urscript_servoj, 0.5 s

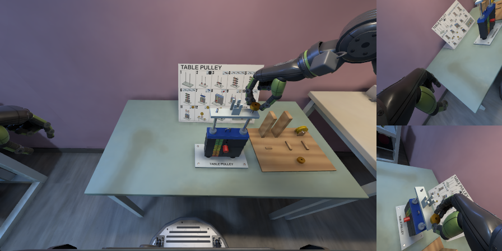R joints 103 67 -78 117 101 -70 13, 425 -202 315, -2 5 -100, 75 66 2, 19, tips 15 27 124, 24 63 125, 7 60 125, -10 43 56, -21 42 51. L joints 59 117 -49 126 117 -55 -14, 311 396 276, 0 -1 -100, -90 43 -1, 23, tips 15 -20 125, 15 -74 125, 6 -43 74, -10 -40 66, -21 -39 60. Torso joints 338. Base. Head 0 49. Camera 98 1 584, 66 0 -75, 0 -100 0
servoj([1.7891, 1.1625, -1.3657, 2.0370, 1.7544, -1.2300, 0.2234]) # right
rq_move(204) # right
set_thumb([0.015, 0.027, 0.124]) # right
set_index([0.024, 0.063, 0.125]) # right
set_middle([0.007, 0.060, 0.125]) # right
set_ring([-0.010, 0.043, 0.056]) # right
set_little([-0.021, 0.042, 0.051]) # right
servoj([1.0253, 2.0471, -0.8559, 2.1969, 2.0477, -0.9670, -0.2405]) # left
rq_move(193) # left
set_thumb([0.015, -0.020, 0.125]) # left
set_index([0.015, -0.074, 0.125]) # left
set_middle([0.006, -0.043, 0.074]) # left
set_ring([-0.010, -0.040, 0.066]) # left
set_little([-0.021, -0.039, 0.060]) # left
set_torso([0.338])
set_base([0.000, 0.000, 0.0000])
set_head([0.0013, 0.8485])

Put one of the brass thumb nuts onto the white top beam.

servoj([1.7771, 1.1661, -1.3713, 2.0472, 1.7403, -1.2191, 0.2262]) # right
rq_move(243) # right
set_thumb([0.017, 0.039, 0.121]) # right
set_index([0.023, 0.057, 0.123]) # right
set_middle([0.006, 0.058, 0.124]) # right
set_ring([-0.010, 0.044, 0.055]) # right
rq_move(194) # left
set_ring([-0.010, -0.040, 0.065]) # left
